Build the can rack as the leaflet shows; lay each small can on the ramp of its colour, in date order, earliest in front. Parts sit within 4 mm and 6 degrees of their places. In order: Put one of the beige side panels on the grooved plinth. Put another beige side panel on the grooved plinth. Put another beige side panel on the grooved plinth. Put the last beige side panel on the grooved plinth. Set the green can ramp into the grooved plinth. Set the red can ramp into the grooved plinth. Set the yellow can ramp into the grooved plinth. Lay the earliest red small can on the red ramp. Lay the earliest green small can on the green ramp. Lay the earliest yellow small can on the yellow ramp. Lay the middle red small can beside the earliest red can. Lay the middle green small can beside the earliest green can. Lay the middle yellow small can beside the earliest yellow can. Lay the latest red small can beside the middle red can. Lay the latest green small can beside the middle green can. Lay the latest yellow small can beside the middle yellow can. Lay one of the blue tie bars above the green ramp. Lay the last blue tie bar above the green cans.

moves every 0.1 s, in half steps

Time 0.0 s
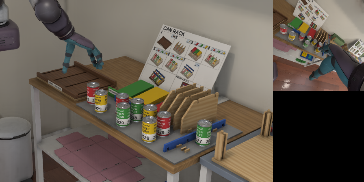C523 R459632608500600500584500555096t515488623i521606624m504606625r487607622l472604602e391512618

R499500502
B503496503
B511486511
B521473520
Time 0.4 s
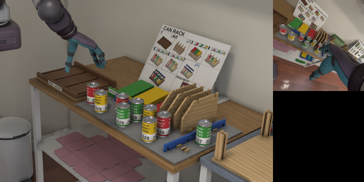C523 R463631609500600500583500556096t515488623i521606624m504606625r487607622l472604602e394512618

B529464527
B531461529
R503500500 B528465526
B520475519
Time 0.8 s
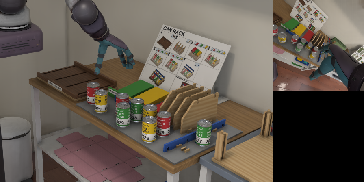C523 R487632611499600500578500563096t515488623i521606624m504606625r487607622l472604602e415512615

B509489509
hold
hold
hold
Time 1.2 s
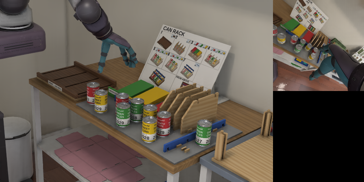C523 R487631612500600500577500563096t515488623i521606624m504606625r487607622l472604602e419511615

hold
hold
hold
hold
hold
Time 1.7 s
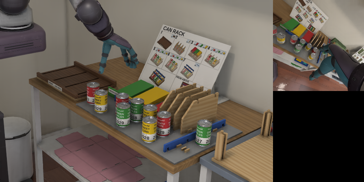C523 R488632612500600500577500563096t515488623i521606624m504606625r487607622l472604602e419512615

R499506502e500508500
R499520502e500522500
R499538502e501538498
R499554502e502550494
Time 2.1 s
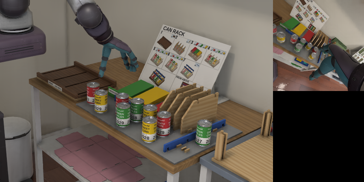C523 R488636612500600500577500563096t515488623i521606624m504606625r487607622l472604602e419515614

R499560502e504556493
R499560502e502556494
R499554502e501554498
R497552500e500552500
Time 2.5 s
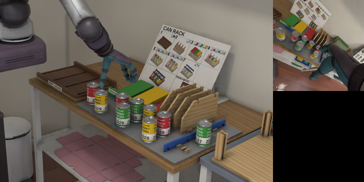C523 R488647612500600500577500563096t515488623i521606624m504606625r487607622l472604602e420525613

R497548500e499550502
R499550502e500550500
R499548502e499550502
R499540502e496546507
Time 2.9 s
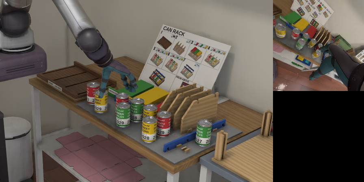C523 R488655612500600500577500563096t515488623i521606624m504606625r487607622l472604602e420533613

R499524502e495532509
hold
hold
hold
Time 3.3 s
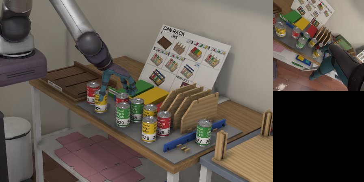C523 R488657612500600500577500563096t515488623i521606624m504606625r487607622l472604602e419537615

R516500509500510500500t500503501i500497501m500496500r500497500l500498501
R535500517500522503500t500512501i500488501m500488500r500488500l500491505
R563500534500538503500m500488500r500488500l500492504
R584500543499550504500t500512500i500489500m500488500r500489500l501493503
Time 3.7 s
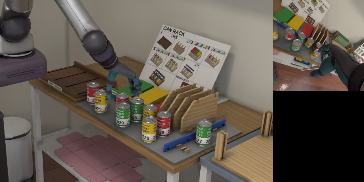C523 R495657615498600501586501551080t515499624i521594626m504595625r488595622l472595607e421537616

R600498552499560504500t500511500i500489500m500488500r500488500l501489503
R609498554500566506500t500513500i500488500m500488500r500488500l500487502
R611498556500568506500t500513500i500489500m500488500r500488500l499489500
R609500554499566504500t500511500i500489500m500488500r500488500e580510606
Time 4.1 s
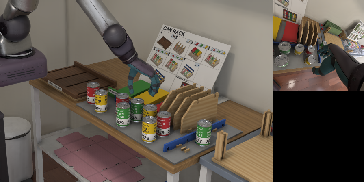C523 R514658624494600502599505515051t515514624i521580626m504580625r488580622l473579610e432538627

R605498553499562504500t500510500i500488500m500488500r500488500l500492499e579516626
R602498551500560503500t500509500i500487500m500488500r500488500l500488500e577526643
R602496551500560503500t500510500i500494500m500495500r500495500e576540663
R604496550497562503500t500505500i500494500m500495500r500495500l500495500e573558676
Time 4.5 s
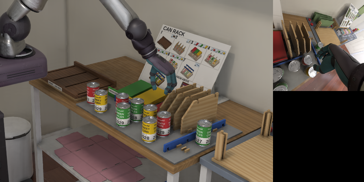C523 R531658633492600506597509479027t515525625i521567626m504568625r488568622l472568609e446542650

R607496553496566505500t500504500m500497500r500496500l500498500e569582683
R612496554496568505500t500502499i500497499m500498499e566610681
R613496555498568506500t501510498i500494499m500497499
R615500557499566504500t500502500i500499500m500499500
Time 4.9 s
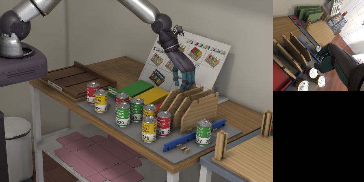C523 R551658642491599508581512443016t516532623i521562625m504564625r488565622l472567609e458558679

R609512557497558503500t500507499i500497499m500498500
R596534551497540503500t499497501i500503500m500500501
R578550541499522502500
R556550527500510500500t500496501i500503501m500501500
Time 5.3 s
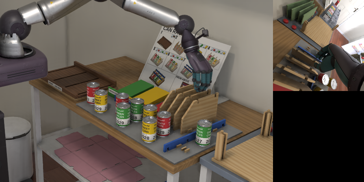C523 R568664651491599509566513426018t515531624i521564625m504564626r488564622l472567609e468581687

R535538517
R516520509
hold
hold
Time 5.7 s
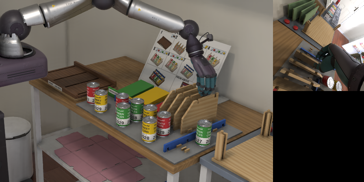C523 R571667652492599509565512425020t515530624i521564625m504564625r488564622l472567609e472588685

hold
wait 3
R496496499
hold
hold
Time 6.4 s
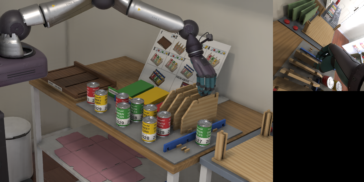C523 R571667652492599509565512425020t515530624i521564625m504564625r488564622l472567609e471588685

hold
R499510502
R499524502
R499540502
R499548502
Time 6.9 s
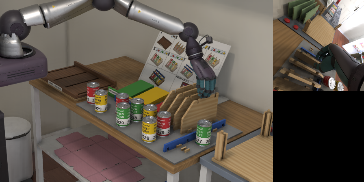C523 R571671653492599509565512425020t515530624i521564625m504564625r488564622l472567609e472590686

R497544500
R497538500
R498522499
hold
